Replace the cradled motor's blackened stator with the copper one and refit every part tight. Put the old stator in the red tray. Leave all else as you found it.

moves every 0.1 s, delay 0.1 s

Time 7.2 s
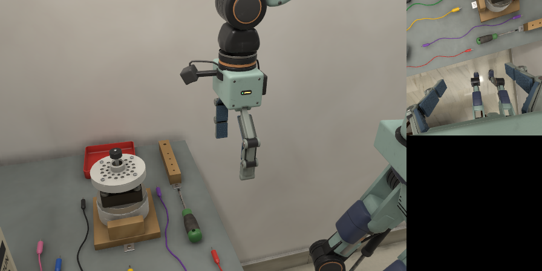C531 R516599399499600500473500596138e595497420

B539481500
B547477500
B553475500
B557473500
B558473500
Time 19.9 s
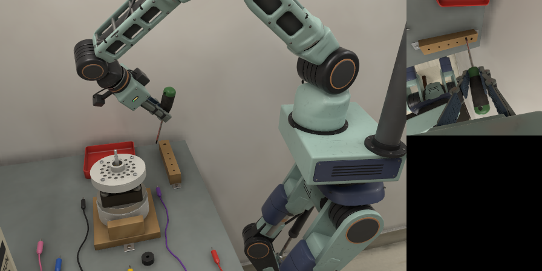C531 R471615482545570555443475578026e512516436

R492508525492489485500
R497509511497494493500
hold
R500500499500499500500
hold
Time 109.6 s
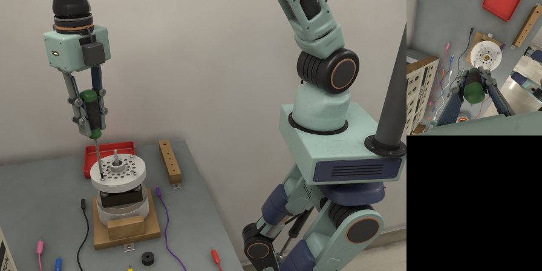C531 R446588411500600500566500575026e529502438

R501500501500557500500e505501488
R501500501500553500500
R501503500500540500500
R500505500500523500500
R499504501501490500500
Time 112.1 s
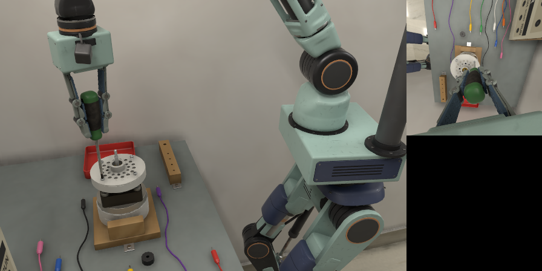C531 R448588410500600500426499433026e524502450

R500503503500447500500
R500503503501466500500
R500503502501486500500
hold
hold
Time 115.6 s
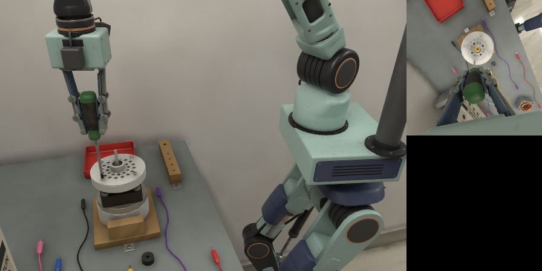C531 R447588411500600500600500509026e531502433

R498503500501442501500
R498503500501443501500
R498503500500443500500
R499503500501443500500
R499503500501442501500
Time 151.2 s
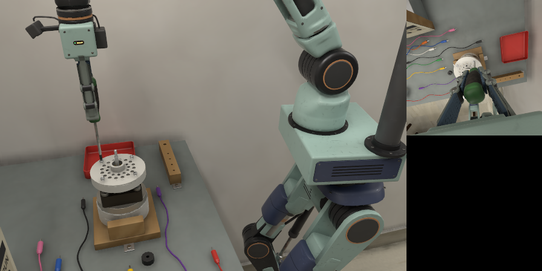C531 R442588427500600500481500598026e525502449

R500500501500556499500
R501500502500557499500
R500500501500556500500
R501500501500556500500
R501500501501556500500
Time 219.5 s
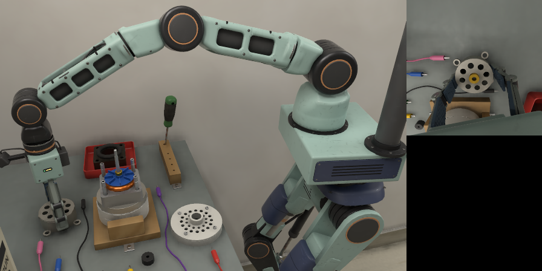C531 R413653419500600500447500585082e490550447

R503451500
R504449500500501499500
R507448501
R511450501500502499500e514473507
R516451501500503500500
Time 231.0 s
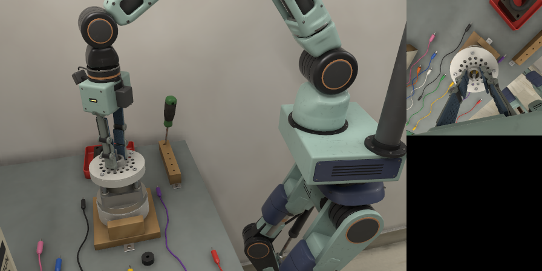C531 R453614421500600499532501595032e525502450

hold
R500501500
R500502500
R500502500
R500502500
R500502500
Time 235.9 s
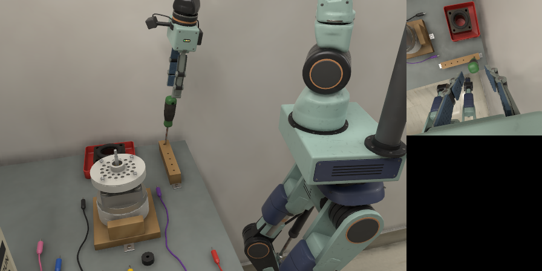C531 R481601491482598509471486595056e565486463

hold
R495514501500503499500
R490530502500506498500
R488544503500505499500
R490548505500502500500
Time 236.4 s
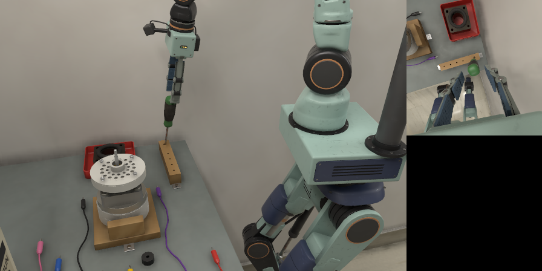C531 R479607492484598510475486596056e559487465

R494543505
R495532504
R498517501
hold
R500500500
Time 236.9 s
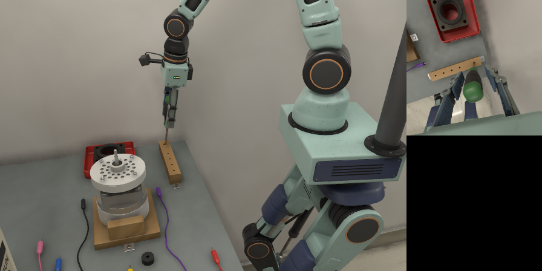C531 R475627493485598510477486596056e543492470

hold
R500500500500500500460
R500499500500500500460
R500500500500500500460
R500500500500500500460
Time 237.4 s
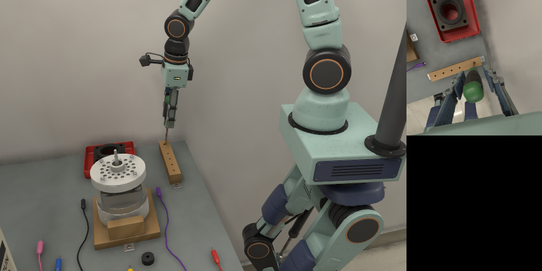C531 R476627493484598510477486596042e543492470

R500500500500500500471
hold
hold
hold
R502484499
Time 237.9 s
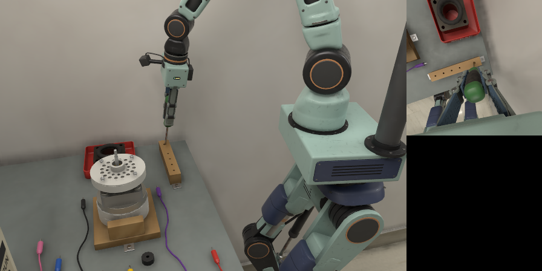C531 R476627493484598510477486596027e543492470

R504468497500499500500
R504456492500494500500
R501453486500486500500
R496462476500472500500
R491473468500458500500
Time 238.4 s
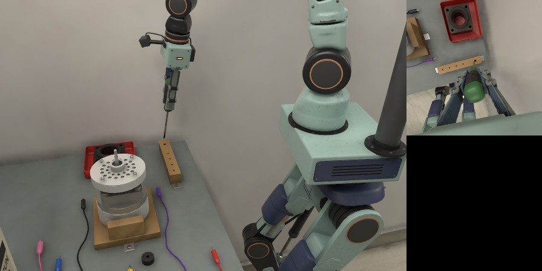C531 R477610490483598509468486594026e556488466

R488480464500453500500
R487480463500452500500
R489480463500451500500
R489481464501452500500
R488480463502451499500
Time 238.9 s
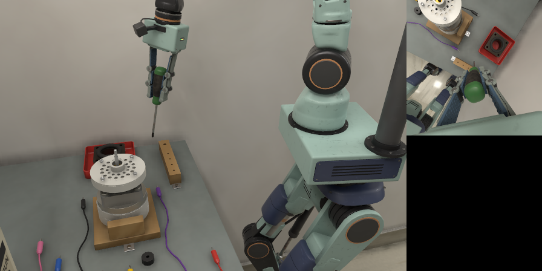C531 R471597471483598494409486538026e560487464

R488480463503451499500
R489481465504452500500
R490480465504452500500
R490480464505452500500
R489480464506451500500
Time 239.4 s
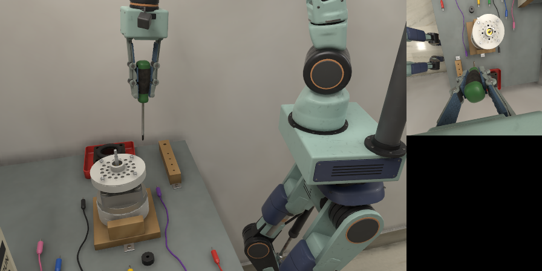C531 R465587452493599489413489451026e553488463

R489481465507453500500
R489483466507454500500
R492495473505464500500
R495507483502477500500e485506501
R497508493501488500500
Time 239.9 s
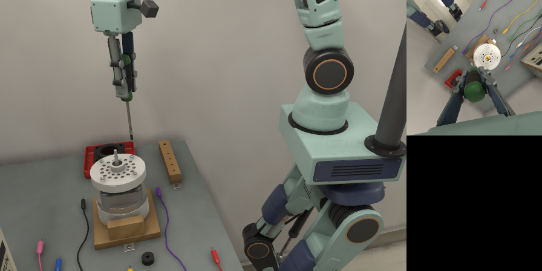C531 R460579434500600499478499402026e542492461

hold
R500500499
hold
hold
hold
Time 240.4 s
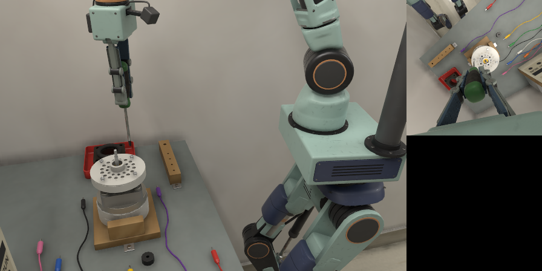C531 R459581432500600500489500401026e540493462

R501510499
R501520499500499500500
R500521499
R500513500500504500500
R500506500500523500500
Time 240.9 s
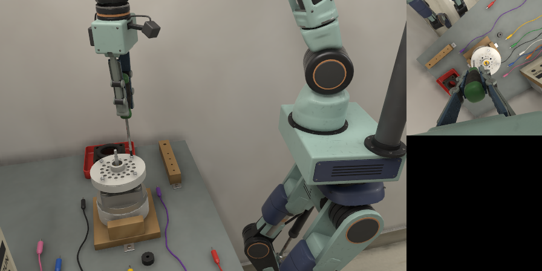C531 R459588432500600500489500401026e538494462

R500504501500544500500
R499504501500554499500
R499504501500557499500
R500504500500556499500
R500504500500556500500
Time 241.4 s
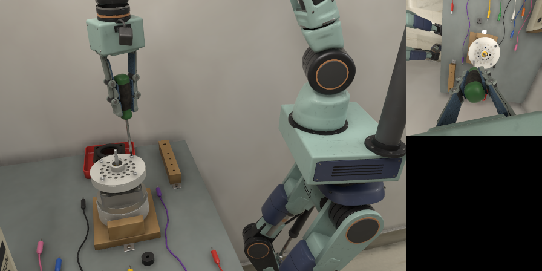C531 R459588432500600500418500443026e539493459

R500504501500556499500
R499504501500556499500
R500504501500556499500
R500504500500557499500
R500504500500557499500
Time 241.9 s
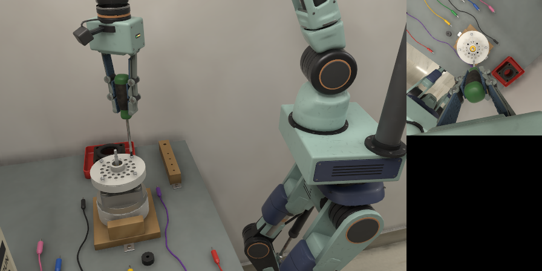C531 R459588432500600500409500540026e540493456

R500504500500557499500
R501504501500556500500
R501504501500556500500
R500504500500557499500
R500504500500556499500
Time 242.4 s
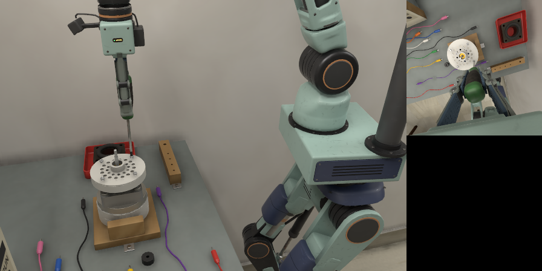C531 R459588433500600500489500599026e541493453

R500504500500556499500
R501504500500556500500
R501504500500556499500
R500504500500556499500
R500504499500556499500
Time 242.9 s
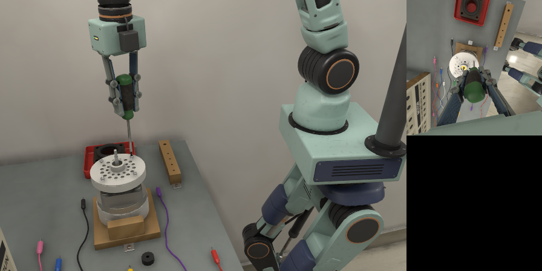C531 R459588433500600500580500560026e542493450

R500504499500557499500
R500504499500556499500
R500504499500556499500
R500504499500557499500
R500504499500556499500
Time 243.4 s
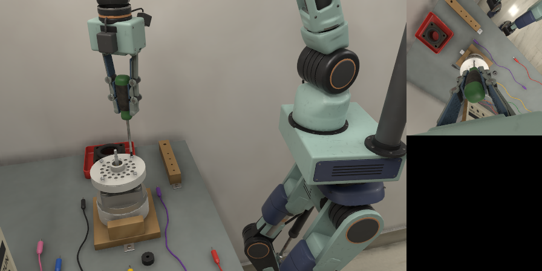C531 R459588432500600500592500461026e542493447

R500504499500556499500
R500504499500552499500
R500504499500534500500
hold
hold
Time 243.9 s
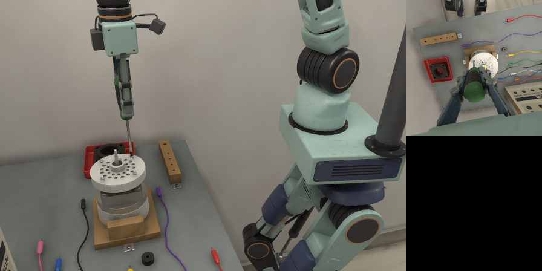C531 R459588432500600500536500407026e543493444

hold
R499500500500497500500
R499496500500490500500
R500495500499471500500
R501497501499454501500
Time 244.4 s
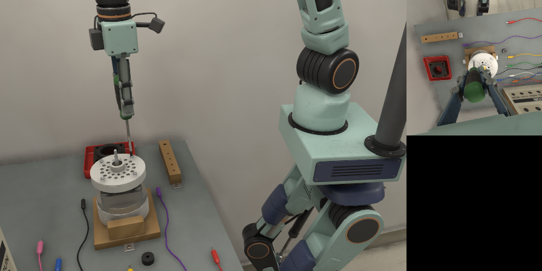C531 R459587432500600500542500409026e543493444

R500499501500446501500
R500500501500444501500
R500500501500445500500
R501500501500444500500
R500499500500444501500
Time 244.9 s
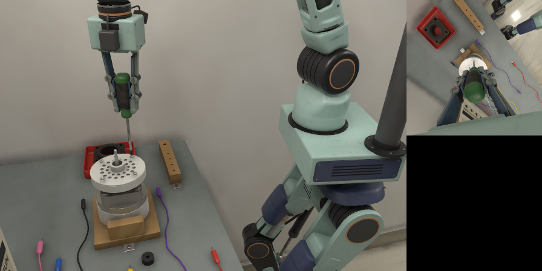C531 R459587432500600500600500492026e543493448

R500500500500444501500
R500500501500443500500
R499500501500444500500
R499500500500445501500
R500500500500444501500
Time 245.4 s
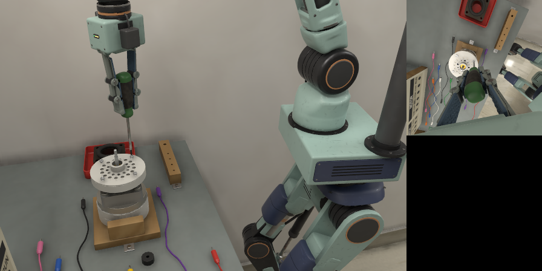C531 R459587433500600500557500582026e542493450

R500500500500443500500
R499500500500444500500
R499500500500444501500
R500499500500444501500
R500499500500443500500
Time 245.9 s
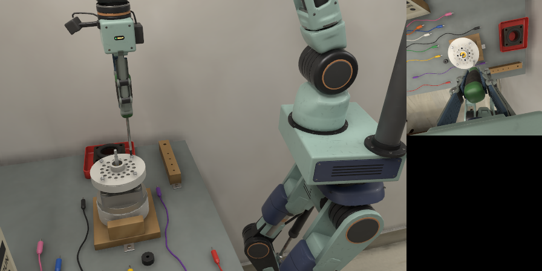C531 R459587433500600500457500590026e541493453

R499500500500444500500
R499500500500444501500
R500500499500444501500
R501500499500444501500
R500501499500446500500
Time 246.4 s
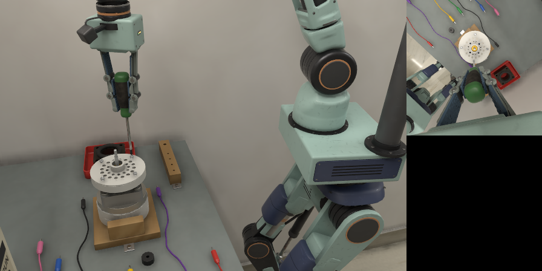C531 R459587432500600500400500508026e540493456

R500503500500459500500
R500506500500478500500
R500505500500511500500
R500502501500540500500
R500502501500554499500
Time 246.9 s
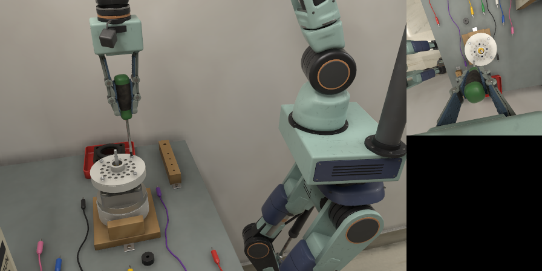C531 R459588432500600500405500468026e539493458

R500502501500557499500
R500502500500557499500
R501502500500557499500
R501502500500557499500
R501502500500557499500
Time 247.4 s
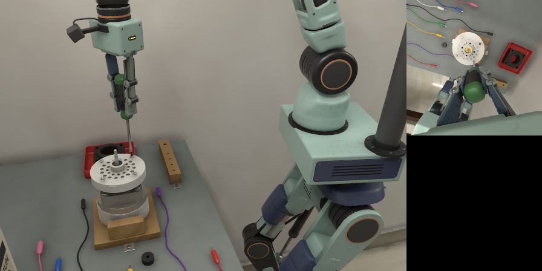C531 R459588433500600500430500572026e540493455

R501502500500557499500
R501502500500557499500
R501502500500557499500
R500502499500558499500
R500502499500558499500
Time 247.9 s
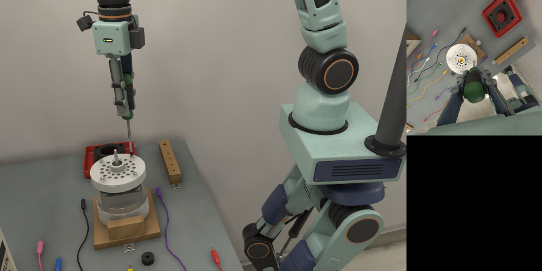C531 R459588433500600499527501596026e541493452

R500502499500557499500
R501502499500557499500
R501502499500558500500
R500502499500557500500
R500502499500557499500
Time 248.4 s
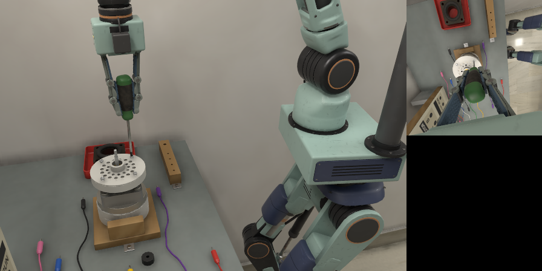C531 R460588432500600500597501525026e542493449

R499502499500557499500
R500503499500558499500
R500503499500558499500
R500503499500554499500
R500503499500534500500
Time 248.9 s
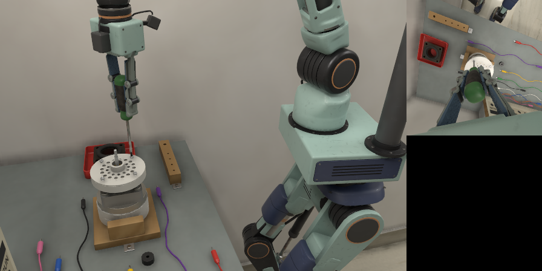C531 R459588432500600500570500429026e543493446

R500503499500513500500
hold
hold
R500500500500497500500
R500497500500490500500
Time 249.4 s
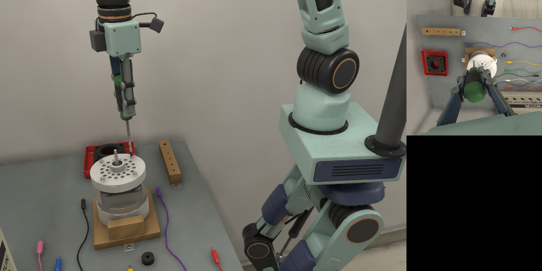C531 R459588432500600500555500416026e543493444

R500497500500472500500
R500498500500454500500
R500499501500446501500
R500499501499444501500
R501499501499443500500
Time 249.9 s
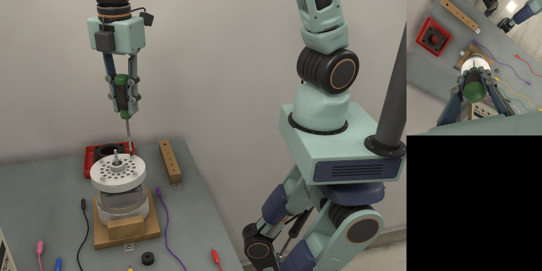C531 R459587432500600500596500473026e543493446

R500500501500445500500
R500500500500444501500
R500500500500444501500
R500500501500444501500
R499500501500444500500
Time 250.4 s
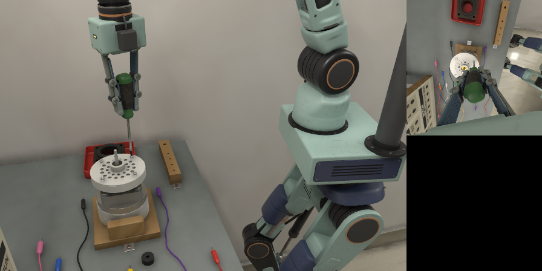C531 R459587432500600500572500570026e542493450

R500500500500445500500
R500500500500444501500
R499500500500444501500
R499499500500444500500
R499500500500445500500
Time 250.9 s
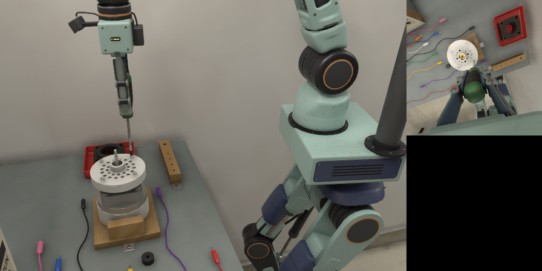C531 R459587433500600500475500597026e541493453

R500500500500444501500
R500500500500444501500
R500499500500444501500
R499500500500443500500
R500500500500444500500
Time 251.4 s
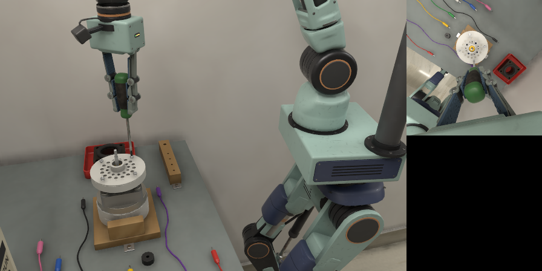C531 R459587432500600500404500527026e540493455

R500500499500445501500
R500500499500447501500
R500502500500459501500
R500505500500478500500
R500504500500511500500
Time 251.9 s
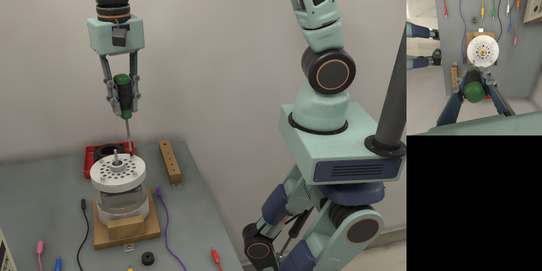C531 R459588432500600500418500443026e539493458

R500502500500540499500
R500502501500554499500
R500502501500557499500
R501502500500558500500
R500502500500558499500
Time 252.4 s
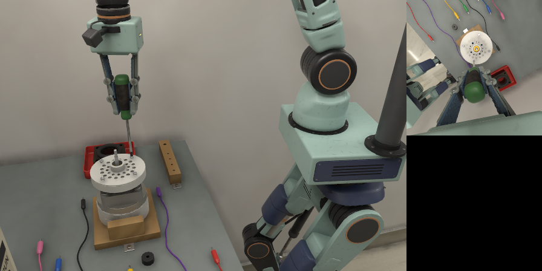C531 R459588432500600499400500505026e540493456

R500502500500557499500
R500502500500558499500
R501502500500558500500
R501502500500558500500
R500502500500558499500
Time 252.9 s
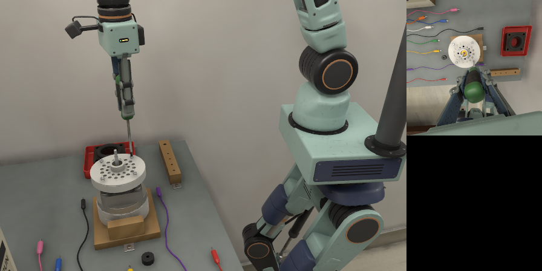C531 R459588433500600500464500593026e541493453

R500502500500557499500
R500502499500557499500
R501502499500558500500
R500503499500558499500
R500503499500557499500
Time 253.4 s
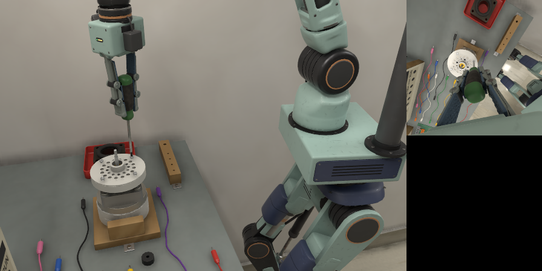C531 R459588432500600500563500578026e542493450

R500503499500558499500
R500503499500558500500
R500503499500557500500
R500503499500556499500
R500503499500557499500
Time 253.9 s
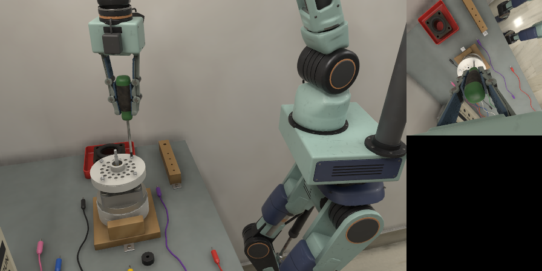C531 R459588432500600500599500484026e542493447

R500503499500553499500
R500503499500535500500
hold
R500503500500503500500
hold
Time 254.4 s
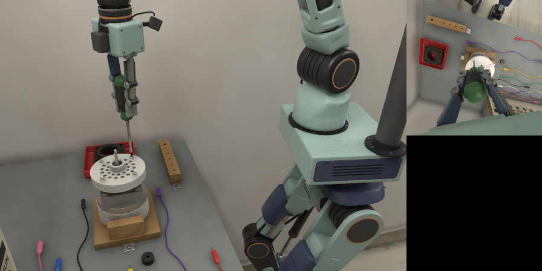C531 R459588432500600500572500430026e543493445

R500502500
R500500500500497500500
R500497500500490500500
R500497500500472500500
R500497500500454500500
